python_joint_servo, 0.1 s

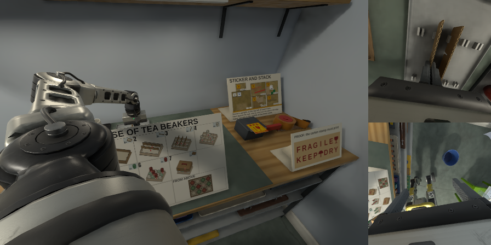R joints 140 45 -108 107 -52 98 -121, 358 -185 398, 0 0 -100, 0 -100 0, 110. L joints 81 96 -113 69 -77 62 -141, 243 669 41, 0 0 -100, -94 35 0, 2. Torso joints 437. Base. Head 52 36. Camera 94 69 523, 49 63 -59, 79 -61 0
right.servo_j([2.439, 0.791, -1.888, 1.872, -0.913, 1.712, -2.112])
right.gripper.move(0.110)
left.servo_j([1.421, 1.681, -1.966, 1.199, -1.340, 1.076, -2.467])
left.gripper.move(0.002)
torso.move(0.437)
base.move(0.000, 0.000, 0.000)
head.move(0.909, 0.636)

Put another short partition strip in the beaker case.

left.servo_j([1.446, 1.735, -1.862, 1.256, -1.416, 1.186, -2.437])
left.gripper.move(0.000)
